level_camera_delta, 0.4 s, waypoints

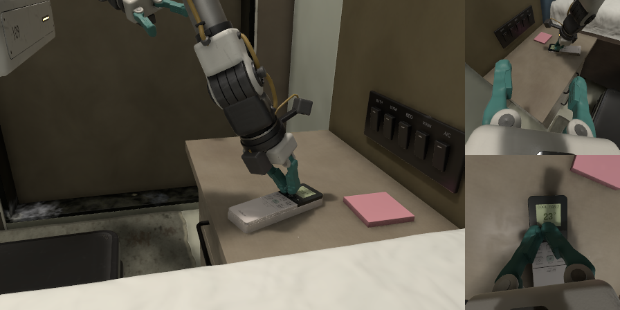R 94 300 568, 46 88 12, 68 -26 -69, 0. L -126 68 815, 74 33 -59, -67 37 -64, 72. Camera 334, 0 40 92, 100 -1 0

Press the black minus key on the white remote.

R498489498500500500540 L501500500500500500500
